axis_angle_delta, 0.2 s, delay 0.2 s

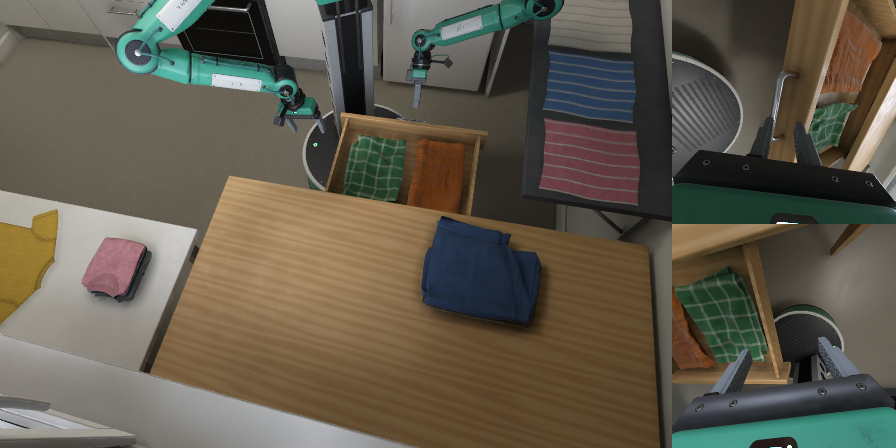R 309 -224 887, 7 17 -98, -44 -88 -19, 90. L 216 172 767, 58 -25 -78, 70 -33 63, 28. Base. Camera 1205 -225 1984, -44 1 -90, 22 97 -9

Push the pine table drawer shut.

right position: 0.0 0.0 0.0
left position: 0.3 -0.1 -3.1; rotation: -0.42 -0.83 -0.37 6.3
base: 0.0 0.0 0.0
